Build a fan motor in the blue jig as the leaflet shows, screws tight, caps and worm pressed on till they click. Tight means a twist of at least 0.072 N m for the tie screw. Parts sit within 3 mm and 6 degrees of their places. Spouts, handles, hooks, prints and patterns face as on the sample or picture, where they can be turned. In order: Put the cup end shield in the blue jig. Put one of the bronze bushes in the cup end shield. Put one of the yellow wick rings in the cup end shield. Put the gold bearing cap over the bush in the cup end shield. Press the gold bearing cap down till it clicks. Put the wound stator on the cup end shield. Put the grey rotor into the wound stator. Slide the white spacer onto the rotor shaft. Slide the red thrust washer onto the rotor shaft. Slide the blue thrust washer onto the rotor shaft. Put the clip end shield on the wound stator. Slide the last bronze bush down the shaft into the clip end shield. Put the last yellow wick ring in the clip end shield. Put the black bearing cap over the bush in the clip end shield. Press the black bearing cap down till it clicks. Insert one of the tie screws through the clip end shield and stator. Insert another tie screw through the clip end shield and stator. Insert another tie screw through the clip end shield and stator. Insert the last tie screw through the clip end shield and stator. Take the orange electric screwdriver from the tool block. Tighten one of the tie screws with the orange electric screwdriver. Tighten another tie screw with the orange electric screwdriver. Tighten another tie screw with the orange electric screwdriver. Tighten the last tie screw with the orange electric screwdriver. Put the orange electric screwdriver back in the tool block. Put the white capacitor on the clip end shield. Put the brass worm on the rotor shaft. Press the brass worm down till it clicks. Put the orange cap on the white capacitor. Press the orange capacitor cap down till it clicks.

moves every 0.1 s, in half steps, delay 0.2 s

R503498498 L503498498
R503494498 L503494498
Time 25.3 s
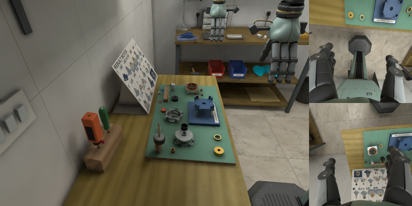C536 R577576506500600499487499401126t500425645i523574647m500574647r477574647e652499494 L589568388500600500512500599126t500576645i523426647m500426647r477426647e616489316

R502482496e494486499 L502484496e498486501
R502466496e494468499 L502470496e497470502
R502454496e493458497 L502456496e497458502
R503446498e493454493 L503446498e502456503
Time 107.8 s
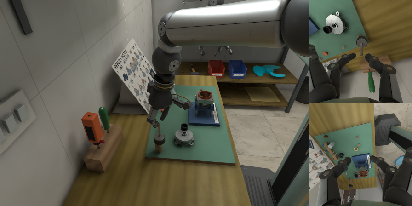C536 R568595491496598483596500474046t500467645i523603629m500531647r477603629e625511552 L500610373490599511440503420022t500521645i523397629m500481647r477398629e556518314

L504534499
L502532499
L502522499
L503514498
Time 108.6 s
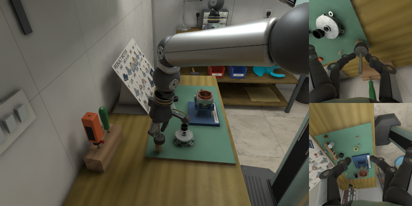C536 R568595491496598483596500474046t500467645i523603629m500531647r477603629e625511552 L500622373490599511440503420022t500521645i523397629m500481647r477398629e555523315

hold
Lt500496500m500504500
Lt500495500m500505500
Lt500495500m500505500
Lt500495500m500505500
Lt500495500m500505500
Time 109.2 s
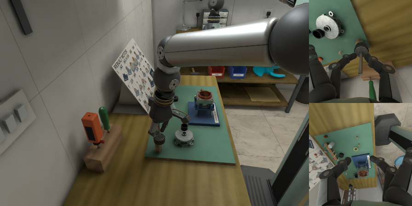C536 R568595491496598483596500474046t500467645i523603629m500531647r477603629e625511552 L500622373490599511440503420014t500517645i523397629m500485647r477398629e555523315

Lt500495500m500505500
Lt500497500m500506500
Lt500500499m500506500
Lt500498499m500502499
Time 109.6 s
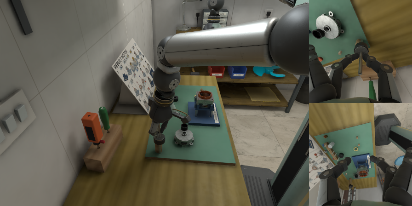C536 R568595491496598483596500474046t500467645i523603629m500531647r477603629e625511552 L500622373490599511440503420006t500513645i523397629m500490647r477398629e555523315

Lt500491496i500503503m500512494r500502502
Lt500483493i500506505m500521488r500506505
Lt500479490i500506505m500526484
Li500506505r500506505
Li500506505m500526485r500506505
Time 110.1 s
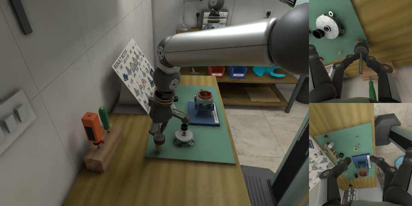C536 R568596491496598483596500474046t500467645i523603629m500531647r477603629e625511552 L500622373490599511440503420002t500512645i523401632m500492646r477401632e555523315

Li500506505r500507505
Li500507505r500507505
hold
L502490499r500505503
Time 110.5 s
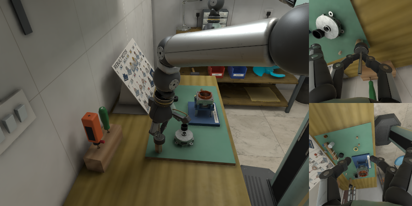C536 R568595491496598483596500474046t500467645i523603629m500531647r477603629e625511552 L500622373490599511440503420001t500511645i523407637m500492646r477408638e555523315

L502480499i500503502
L501456502
L501428502t500482491i500503502m500527484r500503502e506464498
L504404502e507456500
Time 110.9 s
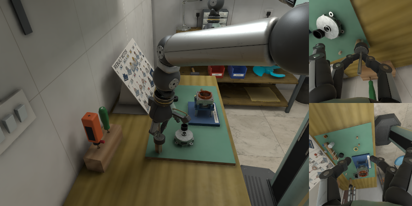C536 R568596491496598483596500474046t500467645i523603629m500531647r477603629e626511552 L500620373490599511440503420001t500511645i523412640m500492646r477414641e555522314

L509394506i500501500r500503501e508454501
L524396524i500499499r500501500e506454508
L549414549i500500499e504444519
L567432570i500503501r500503501e499446530
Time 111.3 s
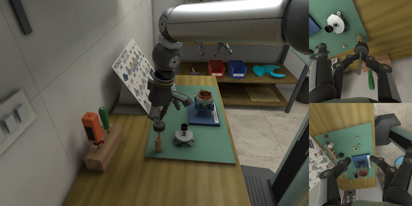C536 R568595491496598483596500474046t500467645i523603629m500531647r477603629e626511552 L501600374489599511440503420001t500511645i523415642m500492646r477417643e558512313

L578448582i500505502e494458536
L581464587i500506503r500504502e493456546
L585474589i500506503r500503501e490458556
L584482588e485472559
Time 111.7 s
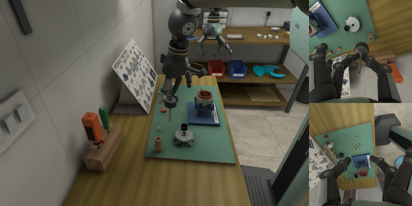C536 R568595491496598483596500474046t500467645i523603629m500531647r477603629e625511552 L515587390489599511440503420001t500511645i523417643m500492646r477420644e557501320

L584488588e482480569
L584496588e481486574
L585502589e481490584
L582508584e483496588
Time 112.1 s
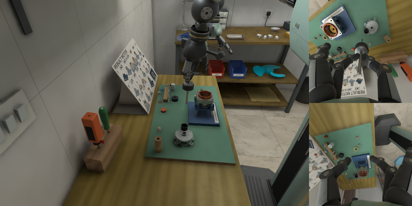C536 R568595491496598483596500474046t500467645i523603629m500531647r477603629e625511552 L533585410489599511440502420001t500511645i523422645m500492646r477422645e554496335

L572514574e487502582
L559522556e491510570
L540524536e491516550
L522524517e492518530
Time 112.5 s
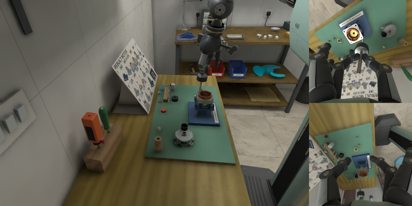C536 R568596491496598483596500474046t500467645i523603629m500531647r477603629e625511552 L549588429489599511440502420001t500511645i523422645m500492646r477422645e551496353

L510518503e495512513
L503510498e499504506
hold
hold
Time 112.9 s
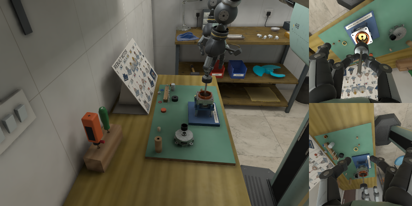C536 R568596491496598483596500474046t500467645i523603629m500531647r477603629e625511552 L553594433489599511440503420001t500511645i523422645m500492646r477422645e550498357

hold
hold
hold
hold
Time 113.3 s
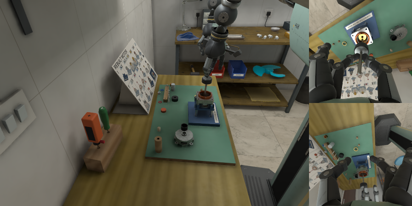C536 R568596491496598483596500474046t500467645i523603629m500531647r477603629e625511552 L553594433489599512440503420001t500511645i523422645m500492646r477422645e550498357

hold
hold
hold
L504494495
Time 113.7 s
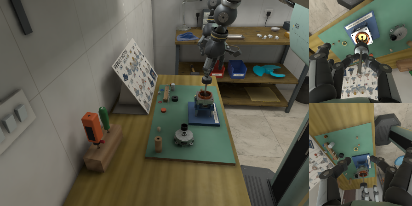C536 R568596491496598483596500474046t500467645i523603629m500531647r477603629e625511552 L553594433489599512440503420001t500511645i523422645m500492646r477422645e550498357

L503494493
hold
hold
hold
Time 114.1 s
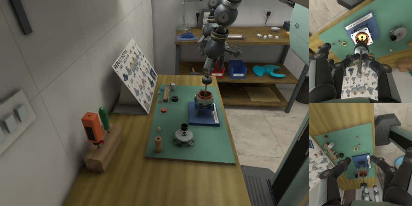C536 R568596491496598483596500474046t500467645i523603629m500531647r477603629e625511552 L553594433489599512440503420001t500511645i523422645m500492646r477422645e550498357

L502504496502500499500
L502512496
L501516494502500496500
L500516497
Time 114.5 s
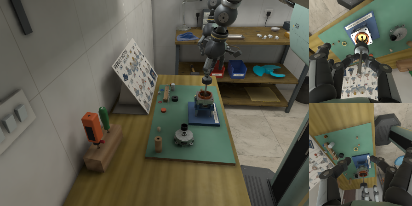C536 R568596491496598483596500474046t500467645i523603629m500531647r477603629e625511552 L553596433490599512440504420001t500511645i523422645m500492646r477422645e549500356

L500512497
L503506498
L503502498
L503502498
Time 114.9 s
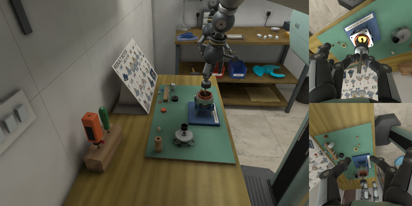C536 R568596491496598483596500474046t500467645i523603629m500531647r477603629e625511552 L553600433491599513440505420001t500511645i523422645m500492646r477422645e548503356

hold
L502496496
hold
hold
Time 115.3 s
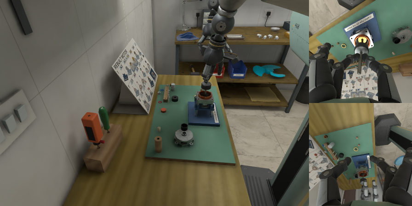C536 R568596491496598483596500474046t500467645i523603629m500531647r477603629e625511552 L553601433491599513440505420001t500511645i523422645m500492646r477422645e548503356

hold
L503504498
L503516498
L502526496
L500532497
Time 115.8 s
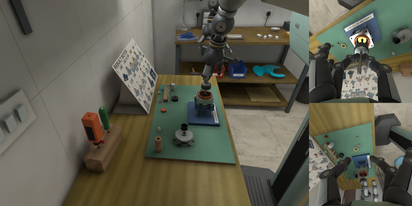C536 R568596491496598483596500474046t500467645i523603629m500531647r477603629e625511552 L553603433491599513440505420001t500511645i523422645m500492646r477422645e547505357

L502534499
L504532499
L503528498
L503520498
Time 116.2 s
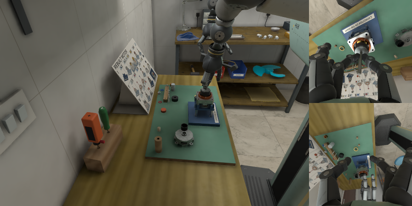C536 R568596491496598483596500474046t500467645i523603629m500531647r477603629e625511552 L553611433491599513440505420001t500511645i523422645m500492646r477422645e546511358

L503512498e499506506
L502506496e501500504
hold
hold
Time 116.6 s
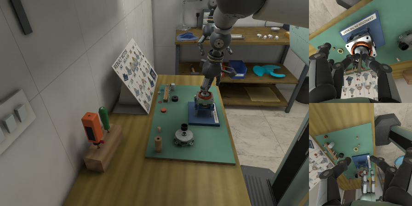C536 R568596491496598483596500474046t500467645i523603629m500531647r477603629e625511552 L553616433491599513440505420001t500511645i523422645m500492646r477422645e545513360

hold
hold
hold
L502498499t500491496m500515493
Lt500499500m500501500
